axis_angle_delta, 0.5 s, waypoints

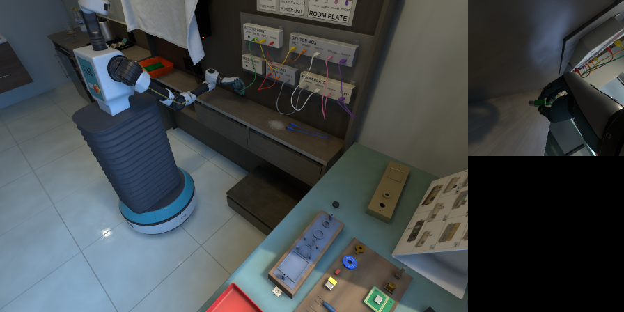R 615 -378 841, 2 -67 -74, 47 -65 60, 5, tips 15 35 124, 24 55 126, 5 56 125, -10 42 56, -22 42 51. Base. Camera -494 -1312 1643, 53 51 -68, 64 -77 -7

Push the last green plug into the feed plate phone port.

position: -0.4 1.7 7.8; rotation: -0.69 -0.69 -0.22 35.5; gripper: 0.0; thumb: 0.3 2.2 -0.8; index: -0.3 -1.2 -0.5; middle: 0.0 -1.0 -0.5; ring: 0.0 -0.1 0.1; little: 0.1 0.0 0.0
base: 0.0 0.0 0.0
